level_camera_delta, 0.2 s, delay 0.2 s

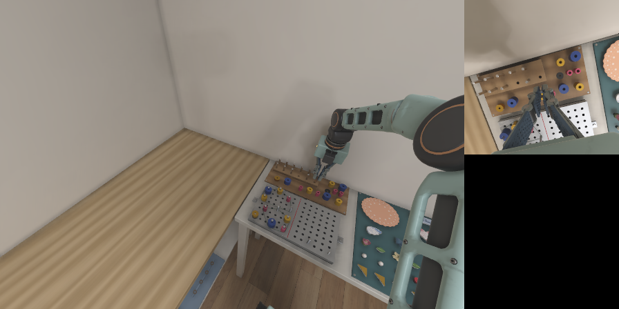R 358 562 502, 5 99 9, 86 1 -51, 6. Base. Camera 646, 0 66 75, 100 0 0

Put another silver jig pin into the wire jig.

R445490412500500500494 B500500500
